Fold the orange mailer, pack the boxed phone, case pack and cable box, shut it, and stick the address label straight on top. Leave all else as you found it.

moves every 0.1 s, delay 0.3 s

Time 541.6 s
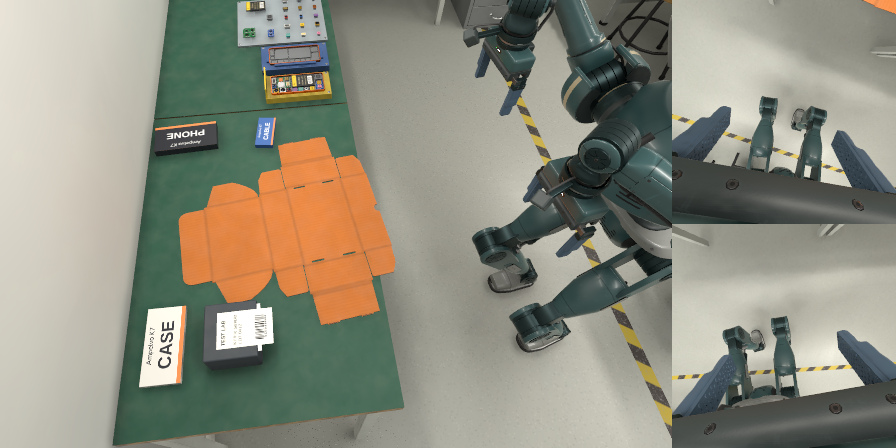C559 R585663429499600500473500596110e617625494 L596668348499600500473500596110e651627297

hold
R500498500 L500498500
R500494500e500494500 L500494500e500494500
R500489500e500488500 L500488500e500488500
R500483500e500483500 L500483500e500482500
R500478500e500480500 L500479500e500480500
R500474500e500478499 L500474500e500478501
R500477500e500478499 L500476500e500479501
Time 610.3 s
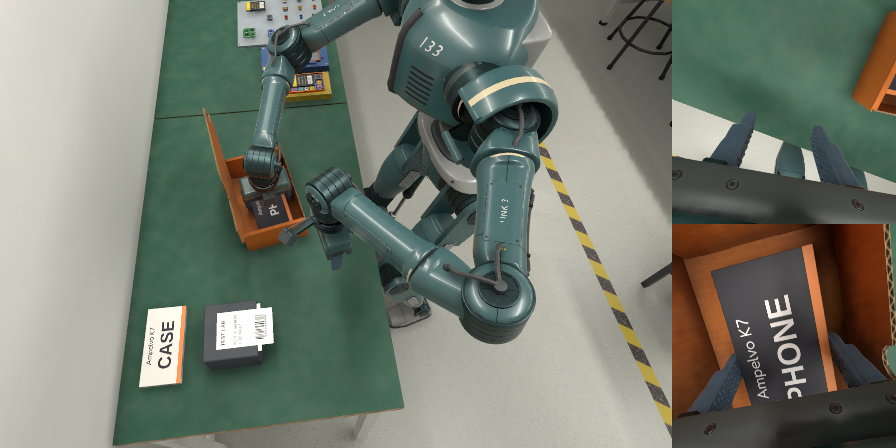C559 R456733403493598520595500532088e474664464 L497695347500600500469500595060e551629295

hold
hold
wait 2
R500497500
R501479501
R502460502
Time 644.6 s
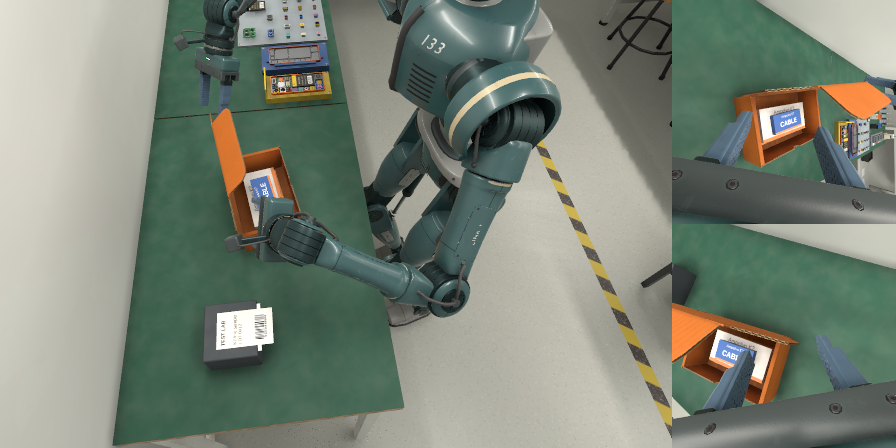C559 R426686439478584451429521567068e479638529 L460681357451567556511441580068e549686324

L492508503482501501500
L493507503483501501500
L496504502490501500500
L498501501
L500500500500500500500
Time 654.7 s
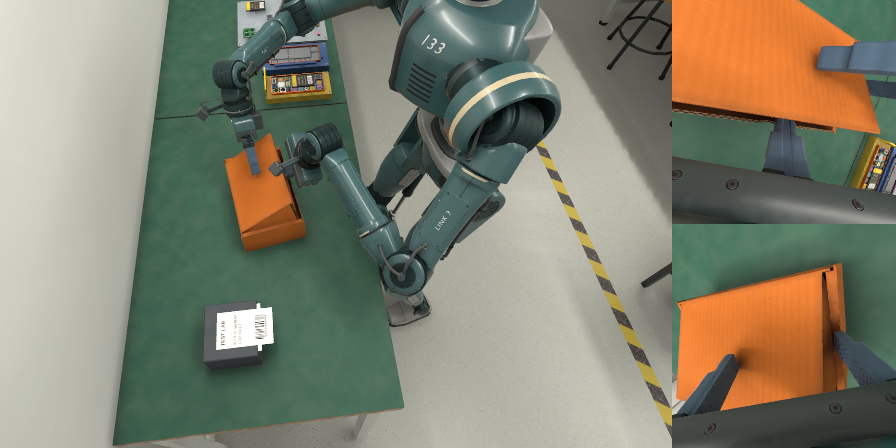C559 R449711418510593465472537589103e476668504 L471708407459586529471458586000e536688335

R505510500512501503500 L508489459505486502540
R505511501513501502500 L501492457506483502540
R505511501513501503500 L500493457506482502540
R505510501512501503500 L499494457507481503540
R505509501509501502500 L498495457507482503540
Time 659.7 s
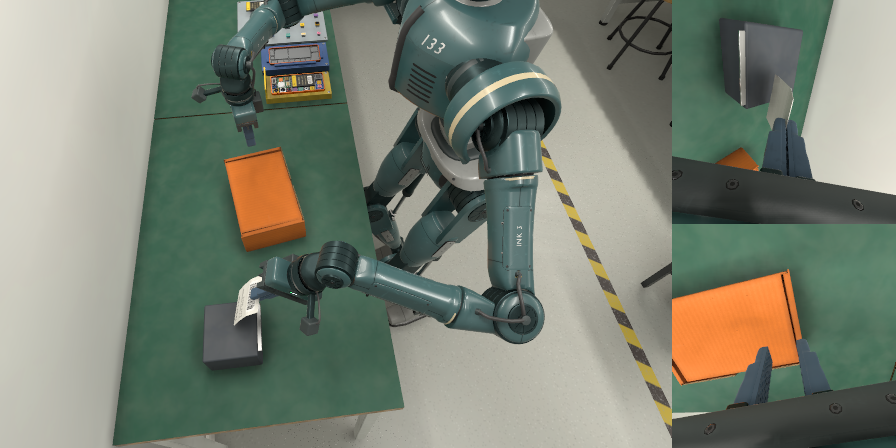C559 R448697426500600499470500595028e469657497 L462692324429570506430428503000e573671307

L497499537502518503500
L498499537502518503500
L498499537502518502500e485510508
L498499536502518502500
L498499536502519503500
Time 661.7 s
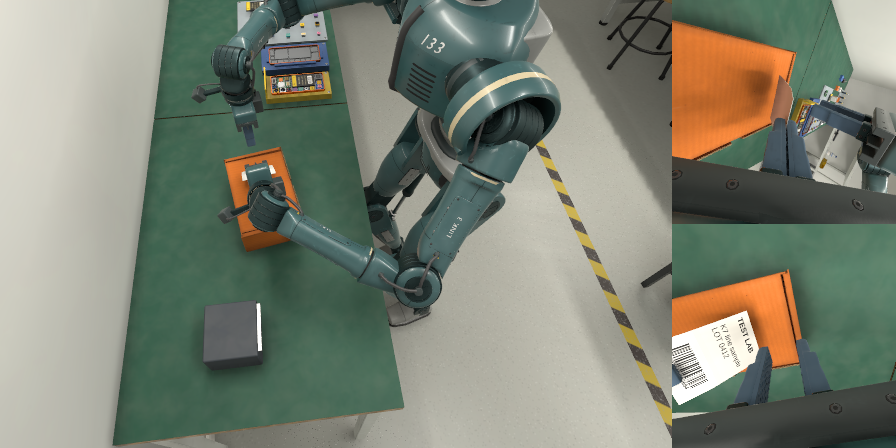C559 R448697426500600499470500595028e469657497 L456695397475555580483416552000e538684327

L500507500
L501513500
L501515500e505507505
L501513498
L501512496
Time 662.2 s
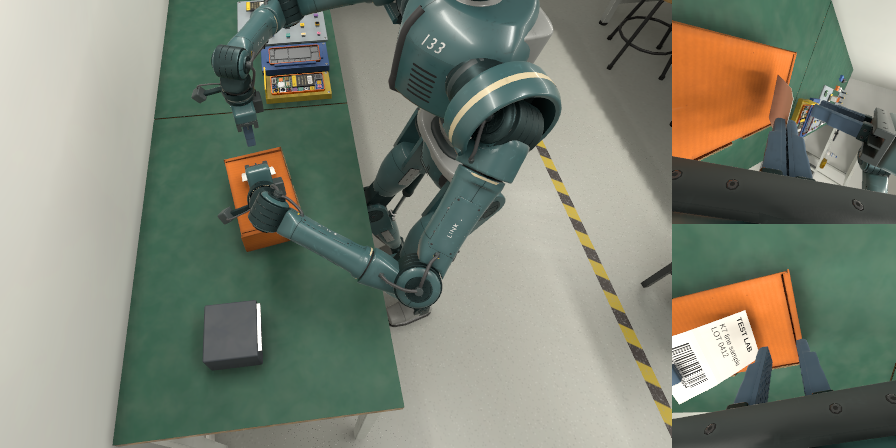C559 R448697426500600499470500595028e469657497 L456696396475555580484416552000e538684327

L502512494
L502514493
L502516494
L501516495
L501516497500500500514
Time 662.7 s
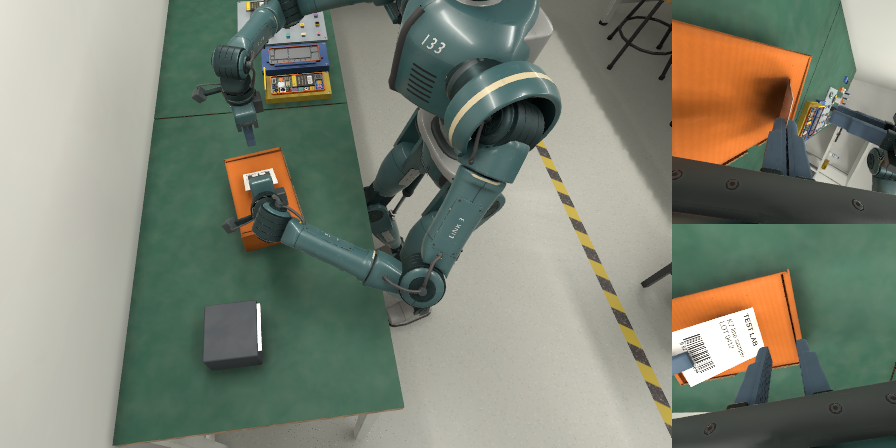C559 R448697426500600499470501595028e469657497 L457703395475555580484416552000e541686328

L501508499
R501502497 L501500500500500500517
R506510481 L501494498
R511521464 L502492495
R512529459 L505486483
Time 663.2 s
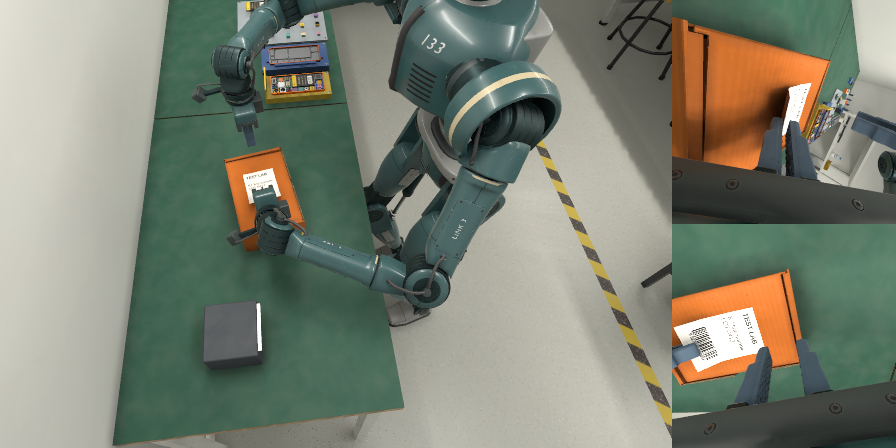C559 R448697426500600499470500595028e469657497 L457711393475554580484416552011e543688329

R511533464 L508480472500500500540
R507533478 L509476468500500500540
R503530491 L510474469500501500533
R501519499 L509472471
R500506500 L508471473500500500500
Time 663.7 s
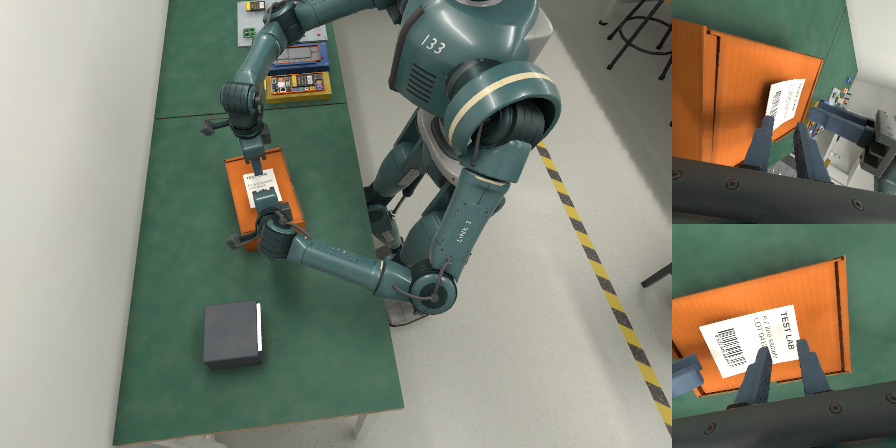C559 R452709410500600500470500595028e470661482 L459704386475555580483416552027e546685324

R501498499 L508471473
R502493496 L508472475
R506492483 L505482484
R509495473e503501473
R506504478
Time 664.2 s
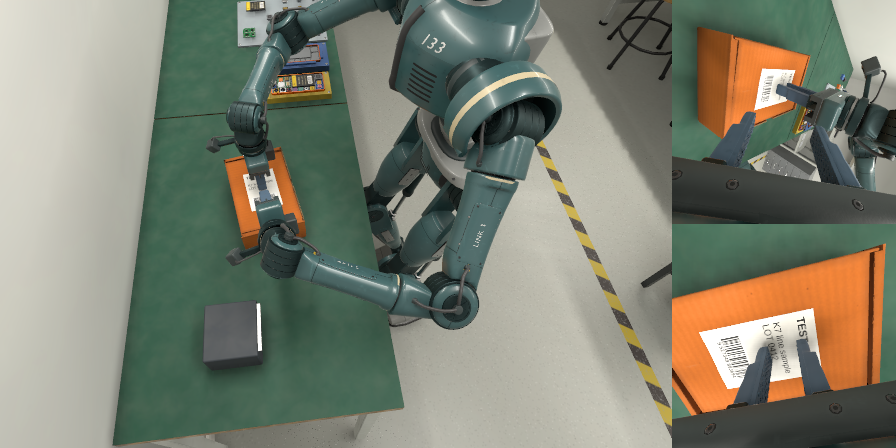C559 R453716408500600500470500595028e471664480 L464689370475555580484416552060e551677314

R502511491
R500509499
R500500501
R500483504
R500464509500500499540
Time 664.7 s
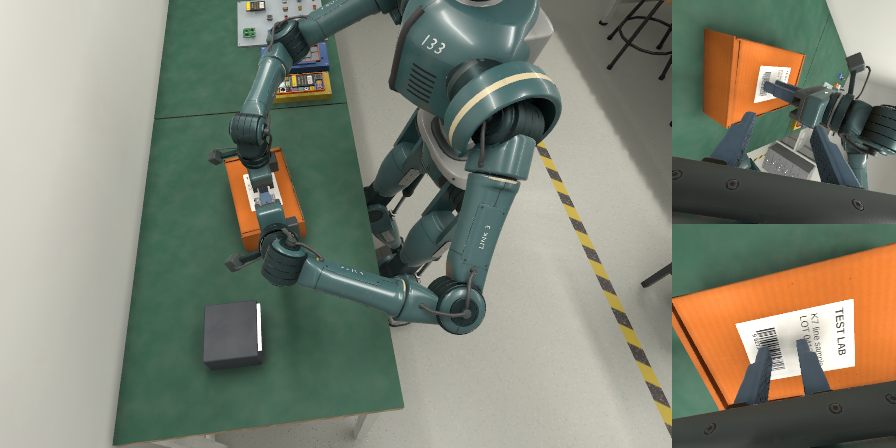C559 R456716399500600500470500595028e473665472 L466685366475555580484416552060e552675312

R499458520500500500540
R498463532500500500540
R498470540501500500533e490478537
R498474544e491471544
R498476545e496475544
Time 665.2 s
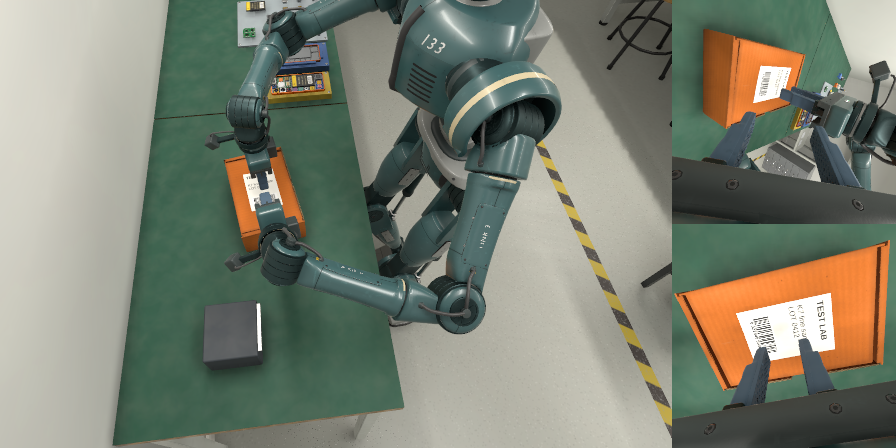C559 R456704403500600499470500595037e470660476 L466685366475554580484416552060e551675312

R498476545e502483543
R498476545e504478543
R498478541e506478540
R499487525e505488524
R500496508
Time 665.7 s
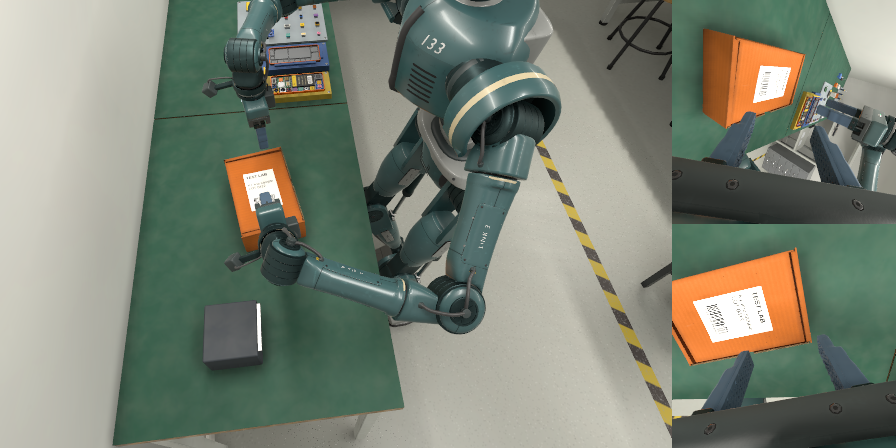C559 R455690426499600500470500595070e467649499 L466685366475554580484416552060e551675312

hold
hold
hold
hold
R500500500
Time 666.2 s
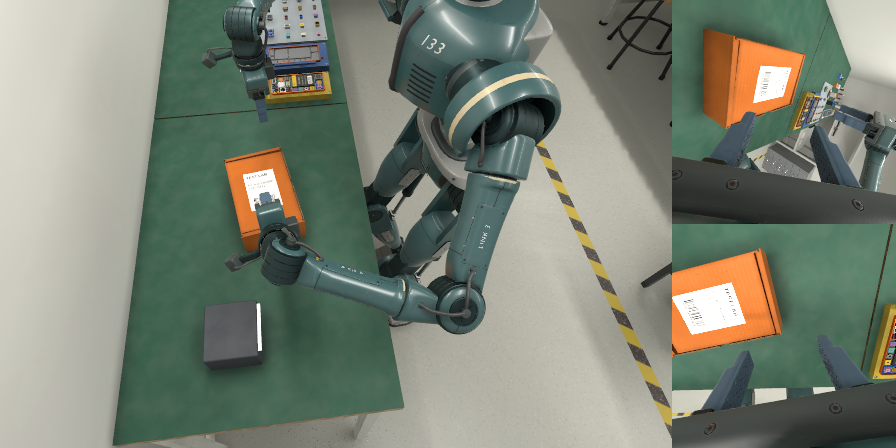C559 R455683437500600500470500595070e469643510 L466685366475554580484416552060e551675312

hold
hold
hold
hold
hold
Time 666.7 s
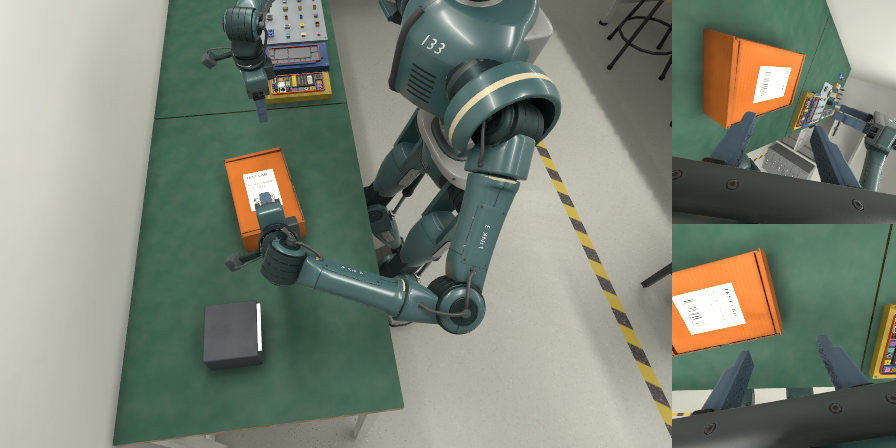C559 R455683437500600500470500595070e469643509 L466685366475555580484416552060e551675312

hold
hold
hold
hold
hold
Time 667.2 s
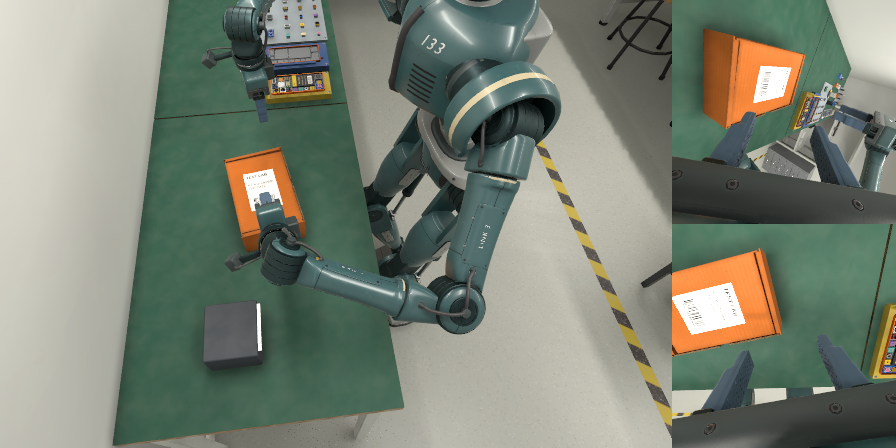C559 R455683437500600500470500595070e469643509 L466685366475555580484416552060e551675312

done
